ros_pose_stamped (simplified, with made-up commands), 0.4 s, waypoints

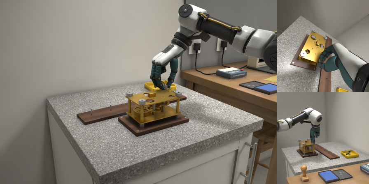R 505 -446 976, -1 -1 -100, 66 75 -1, 11, tips 13 34 124, 23 61 124, 6 60 125, -10 43 56, -22 42 51. Base. Camera 200 306 1227, 45 -83 -32, -88 -48 0
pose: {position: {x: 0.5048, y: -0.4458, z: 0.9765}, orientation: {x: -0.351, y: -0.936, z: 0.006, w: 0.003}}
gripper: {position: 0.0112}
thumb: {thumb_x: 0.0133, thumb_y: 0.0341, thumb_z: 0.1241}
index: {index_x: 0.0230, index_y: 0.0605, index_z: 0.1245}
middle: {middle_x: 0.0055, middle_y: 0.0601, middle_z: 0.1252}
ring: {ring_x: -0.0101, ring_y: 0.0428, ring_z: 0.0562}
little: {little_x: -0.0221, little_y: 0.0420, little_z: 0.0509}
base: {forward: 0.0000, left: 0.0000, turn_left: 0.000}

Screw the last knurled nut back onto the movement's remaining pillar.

pose: {position: {x: 0.5037, y: -0.4447, z: 0.9763}, orientation: {x: -0.677, y: -0.736, z: 0.004, w: 0.002}}
gripper: {position: 0.0000}
thumb: {thumb_x: 0.0169, thumb_y: 0.0522, thumb_z: 0.1176}
index: {index_x: 0.0222, index_y: 0.0523, index_z: 0.1217}
middle: {middle_x: 0.0054, middle_y: 0.0490, middle_z: 0.1206}
ring: {ring_x: -0.0102, ring_y: 0.0431, ring_z: 0.0564}
little: {little_x: -0.0217, little_y: 0.0419, little_z: 0.0514}
base: {forward: -0.0001, left: 0.0001, turn_left: 0.000}
